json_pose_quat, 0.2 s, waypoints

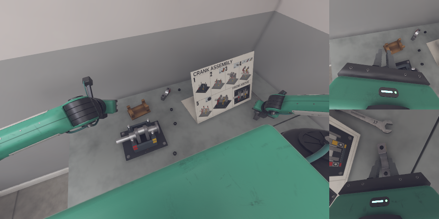R 330 -716 30, 25 -41 -88, -85 -53 0, 27. L 555 52 216, 65 -27 -71, -39 -92 -1, 14. Base. Head -22 54. Camera 122 -30 684, 54 -22 -81, -37 -93 0
{"right": {"position": [0.330, -0.716, 0.030], "rotation": [0.121, 0.847, -0.470, 0.215], "gripper": 0.027}, "left": {"position": [0.555, 0.052, 0.216], "rotation": [0.073, 0.906, -0.183, 0.375], "gripper": 0.014}, "base": [0.000, 0.000, 0.000], "head": [-0.384, 0.942]}

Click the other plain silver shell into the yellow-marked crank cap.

{"right": {"position": [0.330, -0.717, 0.031], "gripper": 0.035}, "head": [-0.385, 0.942]}
